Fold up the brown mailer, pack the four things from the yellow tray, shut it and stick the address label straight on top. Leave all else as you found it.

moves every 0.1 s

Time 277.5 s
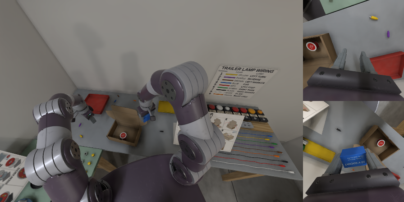C549 R493650347500600510418506444068e518541301 L390677356500600500417500556042e416577307

R442514473500471503500
R442523481499471503500
R443528489499473503500
R444533496498476503500
R446535502498479503500
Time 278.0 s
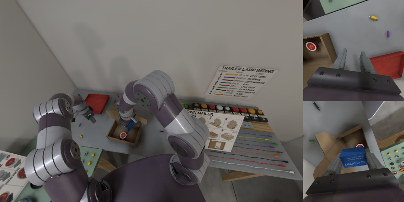C549 R462663338493600506457502410068e500551306 L390677356500600500417500556042e416577307

R448536509498483502500
R451535514499487502500
R456533517500492501500
R463528518
R474519514501499501500
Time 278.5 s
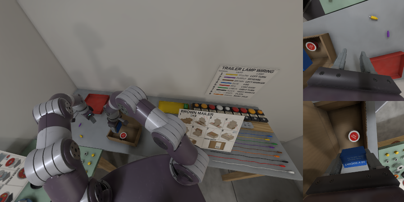C549 R438681345492600502475500403068e482573315 L390677356500600500417500556042e416577306

R486510508501499501500
R495503503
R499500500
hold
hold
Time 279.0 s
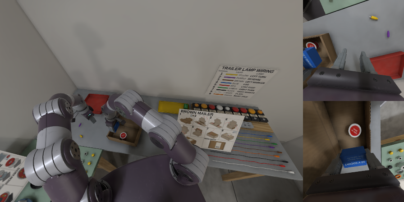C549 R434684347492600502476500403068e480578316 L390677356500600500417500556042e416577306

R501499500
R501499500
hold
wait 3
R503499500
hold
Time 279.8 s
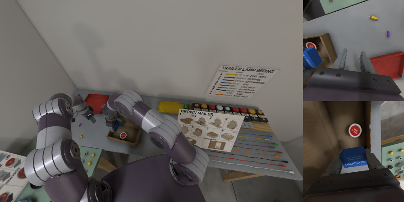C549 R434684348492600502476500403068e480578316 L390677356500600500417500556042e416577306

hold
hold
R501521500
R500544500
R501556500
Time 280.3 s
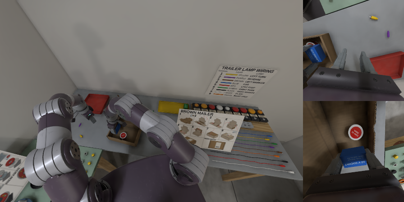C549 R434695348492600502476500403068e478584318 L390677356500600500417500556042e416577306

R500550500
R501535499
R501520499501500501514
R501507499
hold
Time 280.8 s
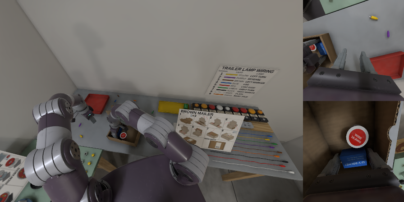C549 R434709348492600503476501403082e475597320 L390677356500600500417500556042e416577306

hold
hold
hold
R502477499
R503454498500501500497
R509442492500509500500
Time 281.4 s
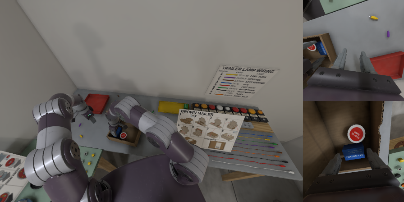C549 R435697347491600503474501403079e477589318 L390677356500600500417500556042e416577306

R519446484499517500497
R528448479499525500500
R536450478499530500495
R543453482500531499500
R548455489500529498495
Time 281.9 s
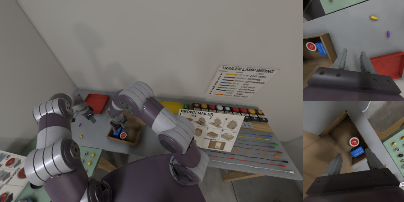C549 R451671339493599508433501426066e489562309 L390677356500600500417500556042e416577307

R553460499501525498500
R557465507501522498496
R560472515501518498500
R561478521501514498495
R560485526501511498500
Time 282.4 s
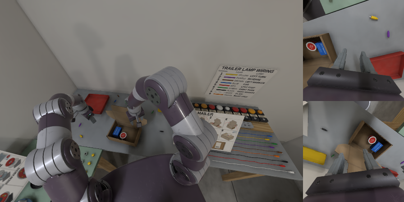C549 R479656345497599511413503452057e509546304 L390677356500600500417500556042e416577307

R560490530500509499497
R559496532500507499500
R558500534501505499496
R558503536501505499500
R557505537501504499500
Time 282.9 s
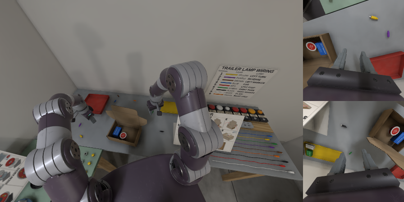C549 R508656362497599511408502461050e523545311 L390677356500600500417500556042e416577306

R556508537501504499500
R556510536501505499500
R556511537501506499500
R556512537501506499500
R555513536502506499500
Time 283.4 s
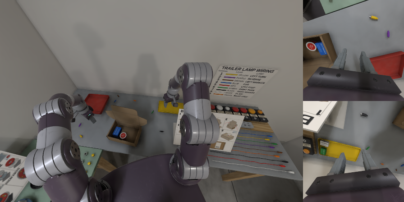C549 R536662381498599511405501469050e536553324 L390677356500600500417500556042e415577306

R555515535502507499500
R556518535503510499500
R555520535504512499500
R554523534505514499500
R553526532505516499500
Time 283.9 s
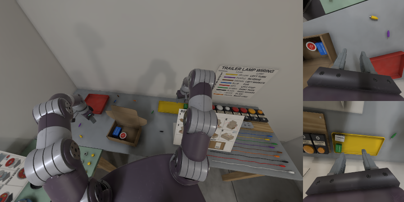C549 R563672399501599516401502489050e550567337 L390677356500600500417500556042e415577306

R552530530505519499500
R550533528506521499500
R544535524507521500500
R536533520507520501500
R525524512506515501500
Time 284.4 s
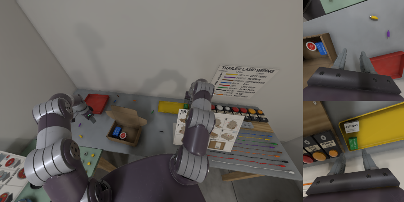C549 R585690412506597523403500524050e562590345 L390677356500600500417500556042e415577306

R514513506504509500500
R506505502
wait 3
R500499499
hold
hold
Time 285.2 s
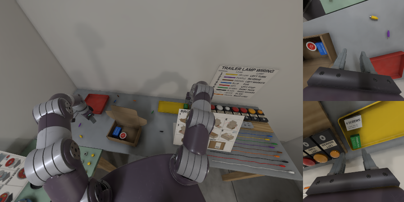C549 R588692413507597525404500529050e564595346 L390677356500600500417500556042e415577306

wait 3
R498498498
hold
hold
R499499499
R499499499
R499501499500500500497
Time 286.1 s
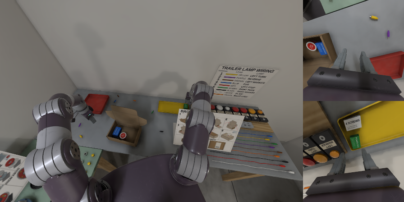C549 R587692413507597525404500529050e563594346 L390677356500600500417500556042e415577306

R495518501497499501500
R492536503494497502500
R492539503494497502500
R494529502496498501500
R497517500
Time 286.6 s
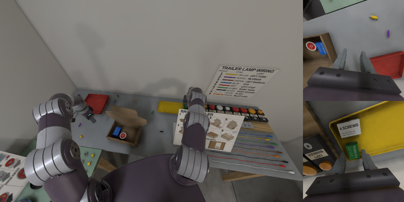C549 R584707414504599516403500525047e563612349 L390677356500600500417500556042e415577306

R498510499
R499504499
hold
R500499499
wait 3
R499498499
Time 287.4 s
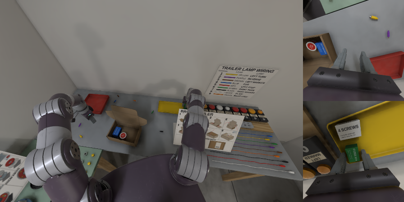C549 R584709415504598517403500525047e563615349 L390677356500600500417500556042e415577306

R497498500
R493498500
R491499500
R492499500
R496500499
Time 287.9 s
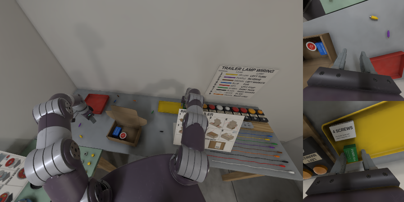C549 R582709415504598517403500525047e561614350 L390677356500600500417500556042e415577306

R500501499
R502504498
R501506498
hold
hold
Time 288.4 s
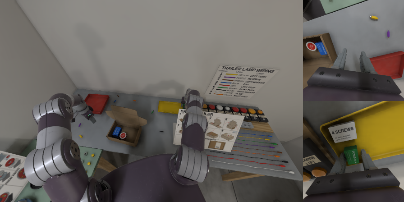C549 R582712415504598517403500525047e561617349 L390677356500600500417500556042e415577306

hold
R500499498500500500472
hold
hold
hold
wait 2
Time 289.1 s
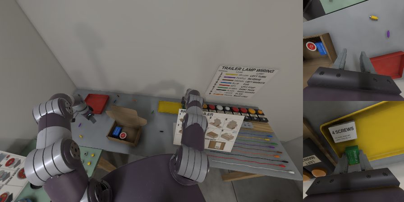C549 R582712415504598517403500525034e561617349 L390677356500600500417500556042e415577306

R499480498
R496461497500499500500
R485449493499496500500
R472450485498492500500
R461451479498490499500
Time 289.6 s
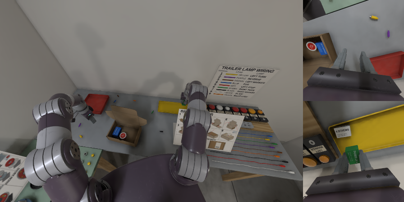C549 R574692412504598517402500518034e558597348 L390677356500600500417500556042e415577306

R456454476497489500500
R453457474497489500500
R452459472497489500500
R452461468498490500500
R452463465498490501500
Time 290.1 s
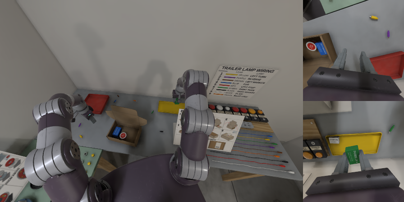C549 R553673400502599515400502501034e545570339 L390677356500600500417500556042e415577306

R453466462499491502500
R454469459499491502500
R455472456499491502500
R455475454499490502500
R456479452499489502500
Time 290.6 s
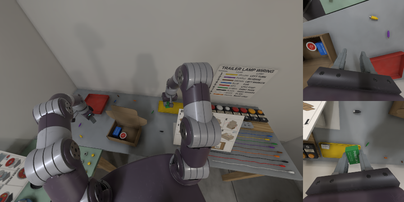C549 R528657377497599515401500483034e534551321 L390677356500600500417500556042e416577306

R456482450499488503500
R456487448499486503500
R455492449500484503500
R454498449501481504500
R454503450501478504500
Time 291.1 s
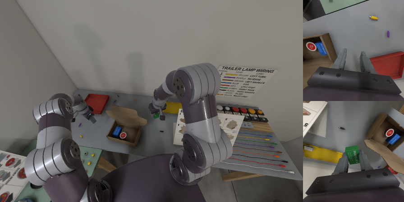C549 R505653352490598515410497457034e527542303 L390677356500600500417500556042e416577307

R453511454501474503500
R450520458502471502500
R450529467502469501500
R449536476502468499500
R451540486501469498500
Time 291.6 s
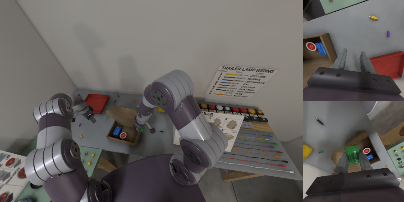C549 R480668335484598510444500417034e513548303 L390677357500600500417500556042e416577307

R452543493500471497500
R457541499499476496500
R463535502498482495500
R475524502499488496500
R486513501500493498500
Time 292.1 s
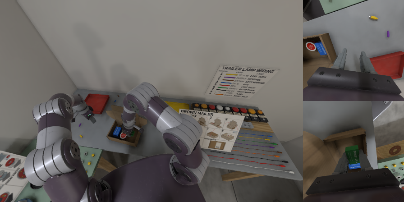C549 R462686335490599503474500403034e494565312 L390677356500600500417500556042e416577306

R494505500
R499501500500499501500
R500499500
hold
hold
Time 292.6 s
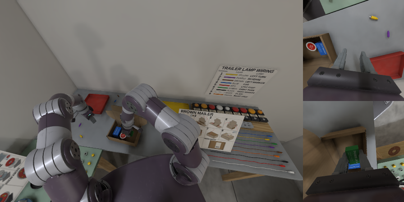C549 R461686336490599503476500403034e492567312 L390677356500600500417500556042e416577306

hold
hold
R502499499
R503500500
R503500500
hold
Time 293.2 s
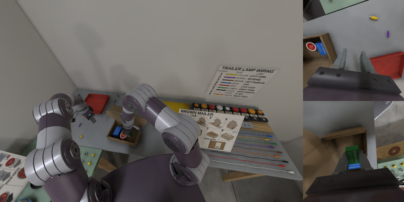C549 R461687336490599503476500403034e492567313 L390677356500600500417500556042e416577306

hold
R501521498
R501543497
R501554498
R501550500
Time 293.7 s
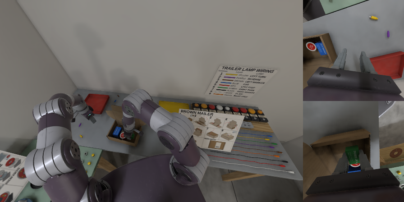C549 R461701335490600502476500403034e488579316 L390677356500600500417500556042e416577307

R502535499
R502519499501501501511
R501507499
R501502499500500500500
hold
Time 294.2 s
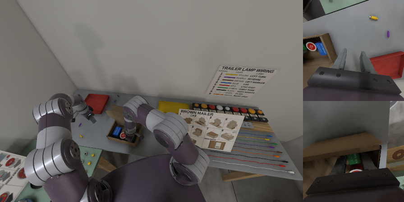C549 R461711335490599503475500403045e485588318 L390677356500600500417500556042e416577306

hold
hold
hold
R501477499
R502455499500500500503
R509446496499502499500
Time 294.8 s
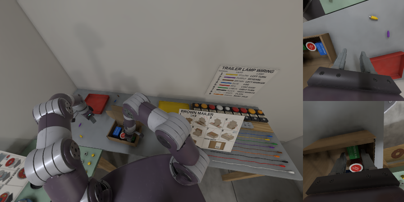C549 R462703335490599503475500403048e488580316 L390677356500600500417500556042e416577306

R519450493498505497505
R535456489496509495500
R550463487496513492507
R558469492497514491500
R559472502499513491507
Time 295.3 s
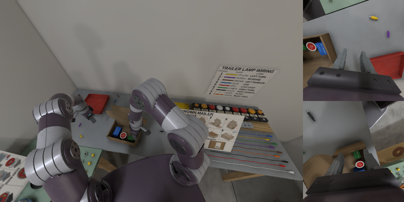C549 R477683331497600500462499408060e501559311 L390677356500600500417500556042e416577307

R560476514500513493500
R559482524501512495506
R555488533501511498500
R552492539500511500506
R549495542499511501500
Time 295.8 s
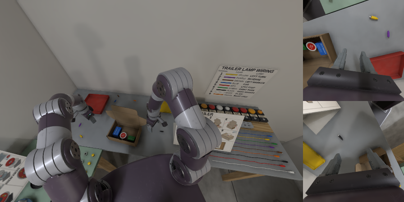C549 R507673344502600499441500419079e519553316 L390677356500600500417500556042e416577307

R547497544498512501503
R546497546498514502500
R545497545498515502500
R546497544498517501500
R548497544498519499500
